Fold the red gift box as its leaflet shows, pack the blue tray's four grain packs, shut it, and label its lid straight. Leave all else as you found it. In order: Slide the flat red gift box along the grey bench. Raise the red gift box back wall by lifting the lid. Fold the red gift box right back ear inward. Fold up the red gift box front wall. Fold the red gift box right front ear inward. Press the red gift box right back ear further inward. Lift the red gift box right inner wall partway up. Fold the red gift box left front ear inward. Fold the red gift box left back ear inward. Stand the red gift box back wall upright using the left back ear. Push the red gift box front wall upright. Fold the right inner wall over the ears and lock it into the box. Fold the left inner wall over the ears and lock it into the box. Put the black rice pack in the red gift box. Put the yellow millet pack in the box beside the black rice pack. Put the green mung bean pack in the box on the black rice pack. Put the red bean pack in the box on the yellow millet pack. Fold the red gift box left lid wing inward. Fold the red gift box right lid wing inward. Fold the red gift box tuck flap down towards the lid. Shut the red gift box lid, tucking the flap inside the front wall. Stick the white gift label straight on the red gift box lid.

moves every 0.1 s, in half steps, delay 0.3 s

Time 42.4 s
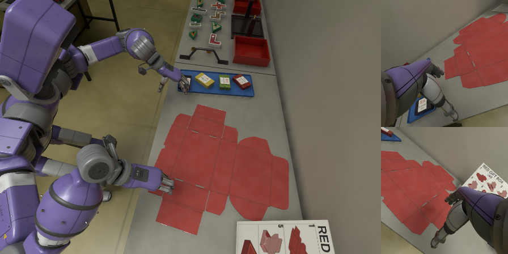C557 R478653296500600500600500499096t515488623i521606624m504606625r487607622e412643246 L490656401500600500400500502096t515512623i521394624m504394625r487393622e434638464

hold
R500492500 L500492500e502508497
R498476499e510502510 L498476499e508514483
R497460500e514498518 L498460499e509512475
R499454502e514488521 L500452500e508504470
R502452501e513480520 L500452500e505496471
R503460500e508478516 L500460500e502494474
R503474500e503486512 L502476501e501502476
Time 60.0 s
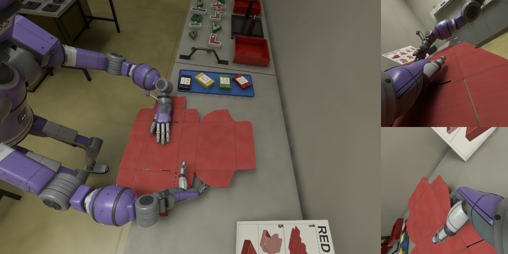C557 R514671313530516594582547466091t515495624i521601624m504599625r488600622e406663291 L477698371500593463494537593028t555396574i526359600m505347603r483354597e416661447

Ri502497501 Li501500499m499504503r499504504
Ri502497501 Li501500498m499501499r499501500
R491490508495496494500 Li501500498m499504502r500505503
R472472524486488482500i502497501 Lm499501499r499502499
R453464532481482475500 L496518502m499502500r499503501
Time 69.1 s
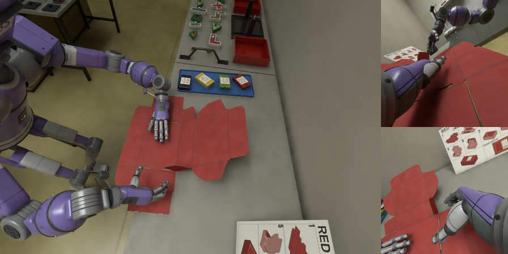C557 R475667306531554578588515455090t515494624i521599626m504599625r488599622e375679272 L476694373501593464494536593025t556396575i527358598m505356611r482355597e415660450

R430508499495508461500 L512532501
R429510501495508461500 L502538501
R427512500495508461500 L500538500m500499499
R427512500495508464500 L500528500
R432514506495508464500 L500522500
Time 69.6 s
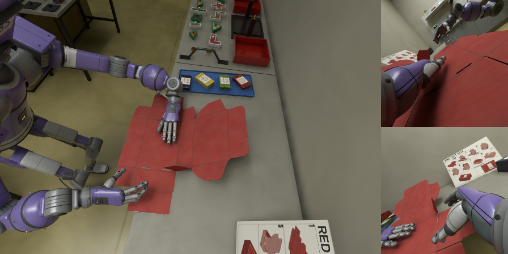C557 R457668305554542573583482448090t515494624i521599626m504599625r488599622e345689278 L487697372502594465508534594030t556396575i527356597m504347603r482355598e423657437

R445520523494510462500 Li500503504m500504505
R462526544491510463500 Li500504505
R479530567490512464500 Li500505505m500505506
R487532583488512463500 Li500505505r500503503
R492532590487512465500 Li500505506m500506507
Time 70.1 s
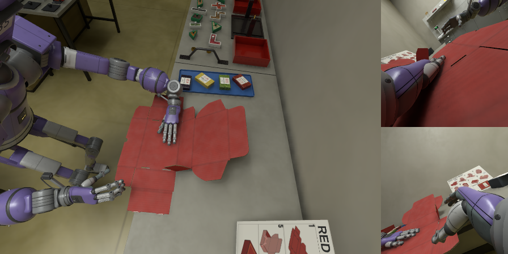C557 R440670307572524565567452444090t515494624i521599626m504599625r488599622e317686283 L487701372502593463508537593032t556396573i527353593m504344598r482353595e423658435

R493536591488512466500 Li500504505m501507507r500504504
R494536594488514466500 L499516502t499501502m501507508
R492534590487512467500 Li500506506
R495522556491506478500 Li500506507r500504504
R500508520 L499518502m501508509r501504505
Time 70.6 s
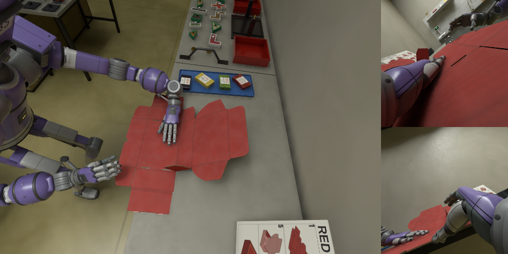C557 R436678327584505554540428444090t515494624i521599626m504599625r488599622e316691293 L487701372502593462508538592032t556396574i527354594m504344599r482354596e423659435

hold
Lt498500501i499507507
Li499507507m501508509
hold
Lt500500501i500507507m501509509
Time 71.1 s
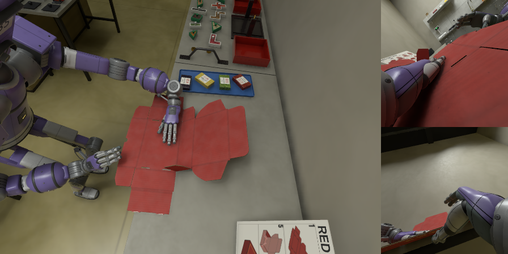C557 R434682339587494549525419447090t515494624i521599626m504599625r488599622e321695301 L487701372502592462508538592031t556396575i527355595m504345600r482355597e423659435

R501500498 Li500507508
hold
Lr500503503
Lt501500500i499507508m500509509
hold
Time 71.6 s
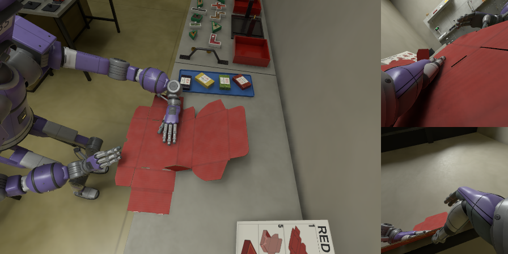C557 R434682339587495549525419447090t515494624i521599626m504599625r488599622e321695301 L487700372502592461508538592030t555396575i527356596m504346601r482355598e423659435

R515500504 Lt499500500
R539498512 Lt497499500r500502503
R551492516500498500500 Lm501509510
R548482517500496503500 Lt499499500r501502503
R535470510501494508500 Lt502501500r501501502
R525452504503492510500 Lr501502502
R522442497504490511500 Lt498499500i500508508
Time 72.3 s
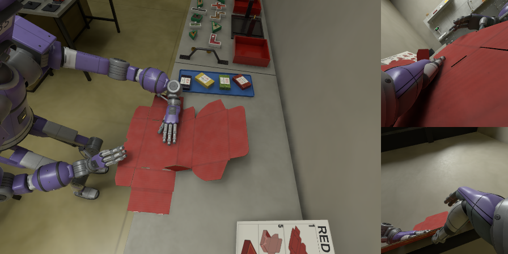C557 R441681341587494550525419447090t515494624i521599626m504599625r488599622e327697303 L487701372502592461508539592030t553395575i527356596m504346601r482355598e423659435

R529440495505492509500t501503501 Lt500500499m501509509r500502502
R545446494508494509500t502506502 Lt501500500r500501500
R558456494508496509500t502509502 Li500509509
R569472492504498511500t502513503 Lt501502502
R573490493502502514500t501515504 Lt501502502r500500499
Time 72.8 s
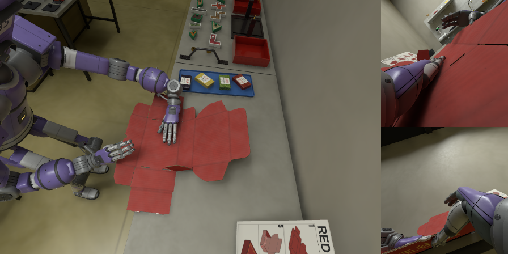C557 R448670342583500556536423447096t514488623i521599626m504599625r488599622e331698305 L487700372502592460508539592029t555395573i527356596m504347602r483357600e423659435

R572506495498504519500t500516504 Li500509509r501500498
R562518497496504522500t500516503 Lt500500501r501500498
R548522499493502520500t500515503 Lt501500500r501499497
R533522500493502515500t498513502 Lt500499499r501499496
R518514499496502509500 Lr501498495
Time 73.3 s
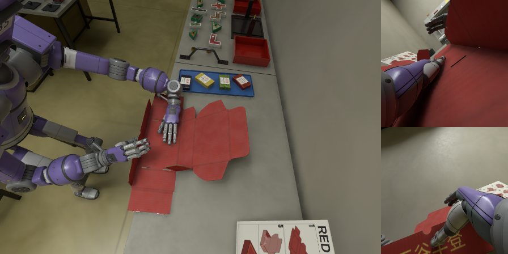C557 R463665341581509558547430446094t516490623i521599626m504599625r488599622e344700314 L487700372502592461507539592030t555397575i526357597m504347602r482357600e423659435

R506508499496502505500t496508501e501498508 Lr500498495
R486498499498498509500t496503499i500496499m500497500r500497500e488500499 Lt501500500r500500499
R458490496500492520500t496500499i500496500e472500494 Lm502509509r499500501
R441498482501490531500t496500499i500496500m500495500r500495500e460500477 Lt499500500
R431516465503490535500t497502500m500498500r500496500e451498439 Li501509510r500500502
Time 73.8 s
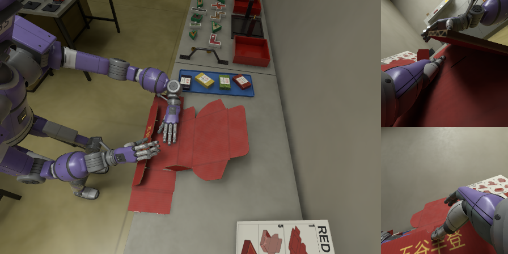C557 R470668341579521558555434449084t519500626i521599626m504599625r488599622e349700321 L487700372502592461507539592030t556396574i526356596m504346601r483354595e423659435

R441532445505492536500t499507500i500496500m500498500r500495500e454492399 Lr500501502
R456532426505496536500t500508500i500496500m500498500r500496500e465484385
R471526412504500534500t500508500i500495500m500497500r500496500e480476391 Li501509509m502510510
R482524405504500531500t500500499i500497500m500495500r500496500e489472403 Li501508509
R488522400506500532500t500503500i500493500m500491500r500492500
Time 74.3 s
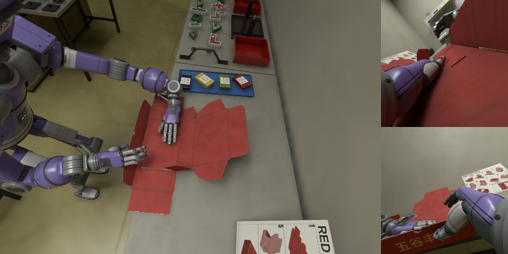C557 R455670335566538564574452453076t515503625i521593626m504594625r488593622e339699309 L487701372502592461507539592030t555396574i526356596m504346601r482354597e423659435

R489522399504502534500t500508500i500489500m500488500r500488500
R492516418503502525500t500510500i500489500m500488500r500494500 Li501509509m502510510
R497508458i500498500m500499500r500497500 Li501509509
Rt501518497i500492499m500496499r500497500 Lm503510510
R502502501499500502500t500501500i500498500m500497500 Li501508508
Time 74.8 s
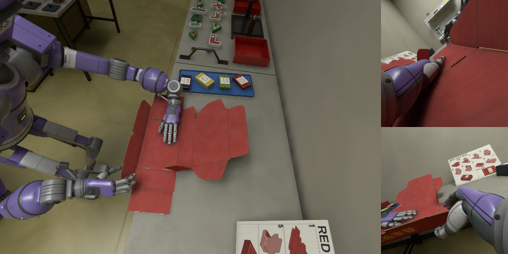C557 R449677310552553566584478451057t515511625i521583626m504584625r488582622e336691283 L487701372502592461507539592030t555396574i527356596m504346601r482355597e423659435

Rt500506499i500493499m500495500 Li501509508m503510511
Rt499492501i500502500m500499500 Li501509509
R520494500500498500500 Li501510509
R550484501502494501500m500501500
R574476506502490504500 Lm502511511
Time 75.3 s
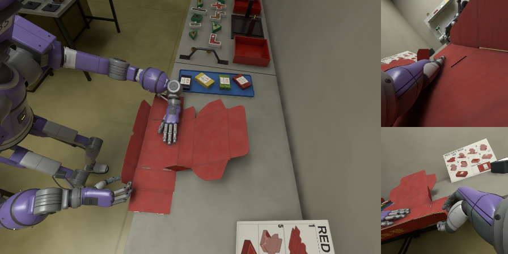C557 R448678305549556567585483451037t515523624i521574625m504576625r488577622e336689279 L487701372502592461507539592030t555396574i527356596m504346601r482355597e423659435

R580476511504488505500
R575480524502482504500 Li501509509m502511510
R569486545502474501500t501501500
R555494563500470500500t502502500 Li500509509m502510509
R538502572500468500500 Lm502510510
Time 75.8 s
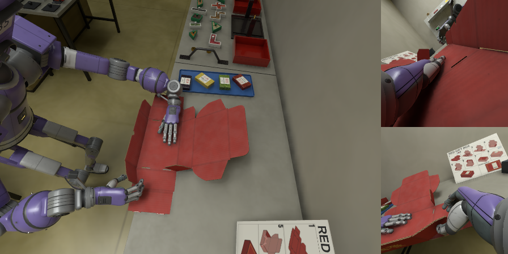C557 R460674306544556571589486456044t514517624i521576625m504576625r488576622e352687275 L487700372502592461507539592030t555396574i527357596m505346602r482355597e423659435

R518508575500470500500t502503500 Li500509510
R496514568500476500500
R479520560500480500500 Li500510511
R470522555500484500500t501500500
R474518543500488500500t501499500 Li500510510
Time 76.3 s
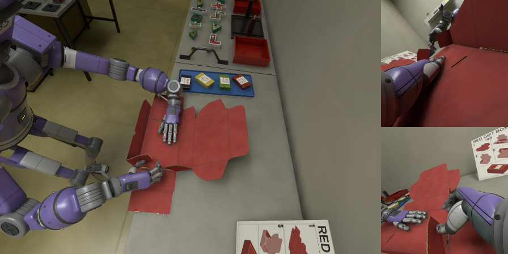C557 R472672322523556580597487482043t515518624i521576625m504576625r488576622e371683275 L487700372502592461507539592030t555396574i527356596m505346601r482355597e423659435

R486510525 Li500509509
R496506509t500498500
Li500510510m501510511
Rt499498500
hold
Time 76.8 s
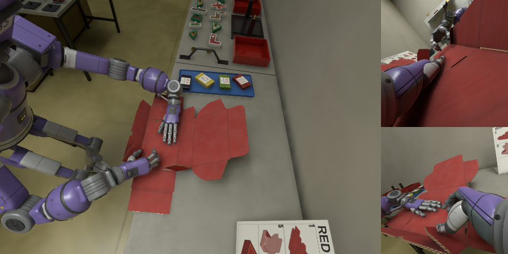C557 R465676335512556582599486494042t516520624i521576625m504576625r488576622e370685278 L487700372502592461507539592030t555396574i527356597m505347602r482355597e423659435

Rt499498500 Lm501509509
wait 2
Lm501510509
Li500510509m501510510
hold
R511494486500502500500t498498501 Lm501510510
R528484461500506500500 Li500510510
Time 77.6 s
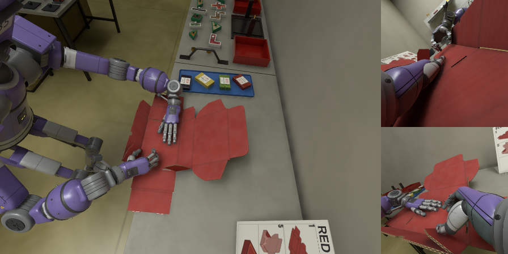C557 R465677335512556582599486494043t516518624i521576625m504576625r488576622e369685279 L487700372502592461507539592030t555396574i527356597m505346602r482355597e423659435

R536478434500510500500 Li499511510
R528480418500514500500t500501500
R506488406500518500500 Li499511511
R484496399500520500500t501501499 Li499511511
R476502419500514500500
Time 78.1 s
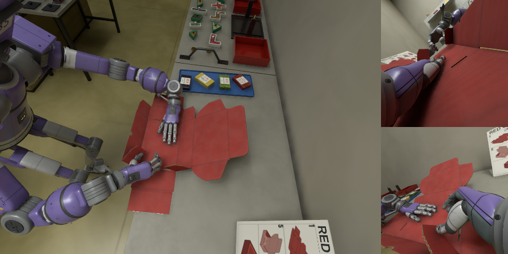C557 R470674327516556582599486490045t514516625i521576625m504576625r488576622e372683276 L487700372502592461507539592030t555396574i527357597m505347602r482355597e423659435

R488502460500506500500 Li500510510
Li500510510
hold
hold
hold
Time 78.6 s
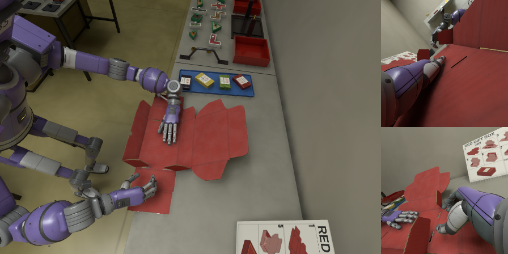C557 R468672307526556579597486478044t515517624i521576625m504576625r488576622e364680269 L487700372502592461507539592029t555396574i527357597m504347602r482355597e423659435

hold
R502502501 Li499510510
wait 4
R510486487501504508500t500494500i500506500m500506500r500506500
R521470479504508518500t500491500i500509500m500509500r500509500
R534474488505510526500 Lm501509509
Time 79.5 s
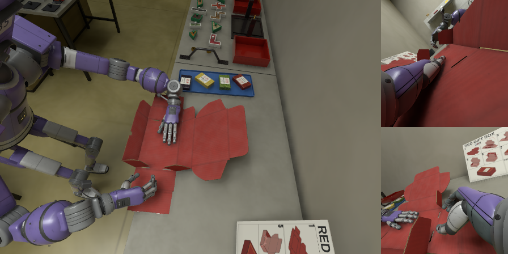C557 R468672307526556579597486478044t515517624i521576625m504576625r488576622e364680269 L487700372502592461507539592030t555396574i527357597m504347602r482355597e423659435

R543488503507512533500
R548492509508512536500 Li500509510
R548494509508512536500
R550494511506514538500 Li500509509
R551496512506514538500 Li499512512
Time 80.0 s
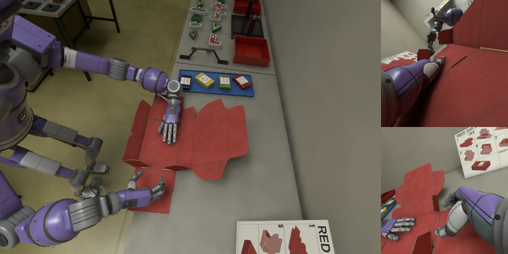C557 R475667305520557580595508470061t515509624i521585625m504585625r488585622e374674267 L487700372502592461507539592030t555396574i527357597m504347602r482355597e423659435

R553494510508512536500 Li499512511
R549496512507512533500 Li500510510
R536492525505510526500 Li500510509
R524488544503508520500 Li500509509
R508488562
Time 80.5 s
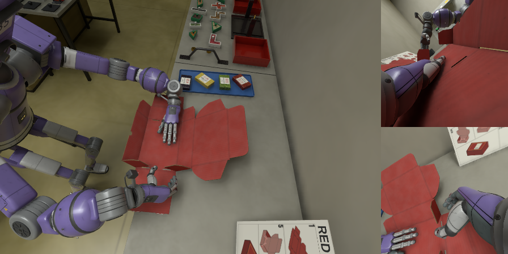C557 R487666308510556582583541462061t515508624i521585625m504585625r488585622e393664273 L487700372502592461507539592030t555396574i527357597m504347602r482355597e423659435

R499492570
R501502571500500500500
R510514563
R519526557i501499500 Li500510509
R525532549
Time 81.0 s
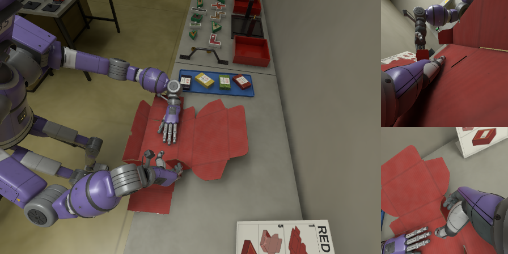C557 R491663322507556583576551459062t515508624i521585625m504585625r488585622e403660280 L487700372502592461507539592030t555396574i527356597m504347602r482355597e423659435

R522530540
R516522528 Li500510510
R509512514 Li499511510
hold
Li499511511
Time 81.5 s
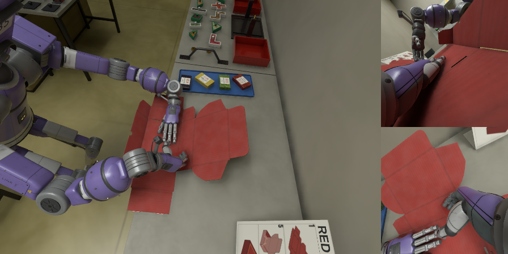C557 R495669335507556583576551459061t515508624i521584625m504585625r488585622e406662289 L487700372502592461507539592030t555396574i527357596m504347602r482355597e423659435

hold
Rm499500501 Lm501509510
Li500510510
hold
hold
Lm501510510
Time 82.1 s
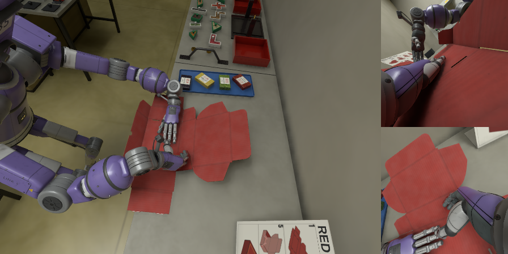C557 R496670337507556583576551459061t515508624i522584625m504585625r488585622e406662290 L487700372502592461507539592030t555396574i527357597m504346602r482355597e423659435

Rm500501500
hold
Lm500509509
Rm501501499 Lm500508508
hold
Lm501509508
Lm501509509
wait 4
Rm499501501
Li500510511
hold
hold
Li500512511
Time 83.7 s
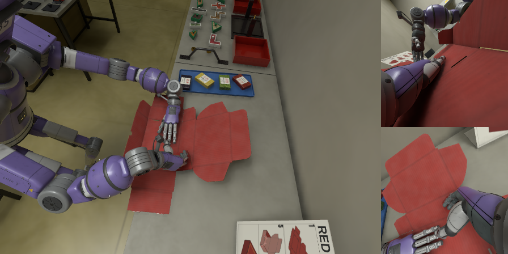C557 R496670336507556583576551459061t515508624i522584625m504585625r488585622e406662290 L487700372502592461507539592030t555396574i527356597m504346602r482355597e423659435

Li500512512m501510510
Li500511511
Li500509509
Li500511510
hold
Rm500500499 Li500510510
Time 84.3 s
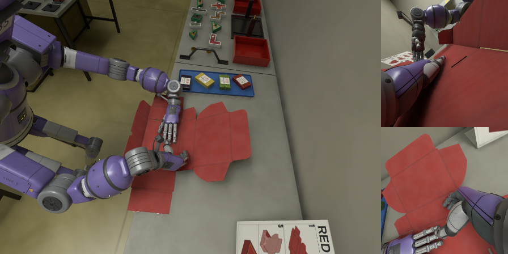C557 R496670336507556583576551459062t515508624i522584625m504585626r488585622e406662290 L487700372502592461507539592030t555396574i527356597m504347602r482355597e423659435

hold
Lm501509509
R501500496m501501500
R489484474
R478466450
R475464428 Li500510510
R481476413m499500500
